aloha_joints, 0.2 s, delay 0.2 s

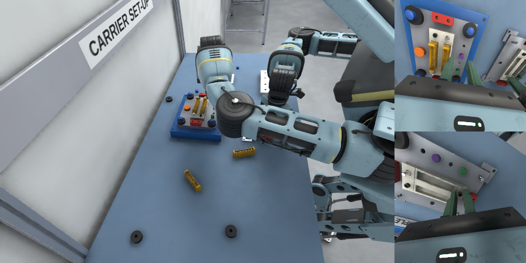R joints 115 3 -89 107 -93 92 42, 362 65 45, 0 0 -100, -88 48 0, 16. L joints 120 15 -81 67 88 -100 -15, 610 94 120, 0 0 -100, -91 -40 0, 30. Torso joints 382. Base. Camera 195 707 670, 46 -53 -71, -81 -58 -9
[2.102, 0.269, -1.408, 1.168, 1.529, -1.737, -0.257, 0.27, 2.016, 0.060, -1.551, 1.862, -1.623, 1.600, 0.733, 0.14, 0.382, 0.000, 0.000, 0.000]

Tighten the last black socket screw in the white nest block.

[2.100, 0.269, -1.408, 1.168, 1.528, -1.736, -0.257, 0.27, 2.027, 0.059, -1.564, 1.859, -1.612, 1.586, -0.230, 0.14, 0.383, 0.000, 0.000, 0.000]
